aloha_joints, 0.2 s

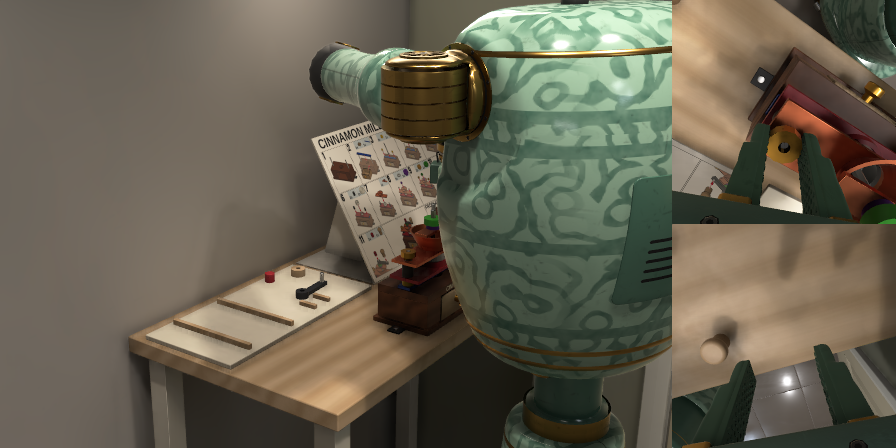R joints 35 40 -27 95 96 -132 -125, 465 -334 111, 1 0 -100, 31 -95 1, 46. L joints 92 -7 -110 80 116 -84 154, 397 -94 140, -1 0 -100, -68 74 0, 23. Torso joints 396. Base. Camera -888 939 697, 81 -49 -32, -52 -85 0
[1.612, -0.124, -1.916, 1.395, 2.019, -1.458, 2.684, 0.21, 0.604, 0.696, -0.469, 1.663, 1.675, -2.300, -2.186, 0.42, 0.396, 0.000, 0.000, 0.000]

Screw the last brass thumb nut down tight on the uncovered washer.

[1.564, -0.111, -1.857, 1.394, 1.986, -1.531, 2.235, 0.00, 0.603, 0.697, -0.468, 1.666, 1.675, -2.300, -2.185, 0.42, 0.396, 0.000, 0.000, 0.000]
